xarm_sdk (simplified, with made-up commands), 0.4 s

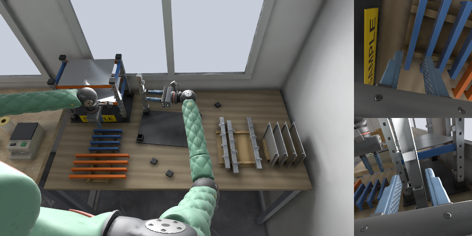R 863 -17 170, 1 100 0, 100 -1 0, 38. L 703 225 110, 0 0 -100, -99 -10 0, 32. Base. Camera 51 -285 1107, 58 9 -81, 11 -99 -3
right.set_servo_cartesian([863.5, -17.3, 170.3, -129.3, -89.7, 38.9])
right.set_gripper_position(291)
left.set_servo_cartesian([702.7, 225.5, 110.1, 179.9, 0.1, -84.1])
left.set_gripper_position(246)
base.move(0.0, 0.0, 0.0)

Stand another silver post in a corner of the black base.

right.set_servo_cartesian([826.5, -75.6, 222.2, 88.0, -89.8, 182.0])
right.set_gripper_position(221)
left.set_servo_cartesian([702.2, 225.3, 110.4, 179.9, 0.1, -84.1])
base.move(0.1, 0.1, 0.0)
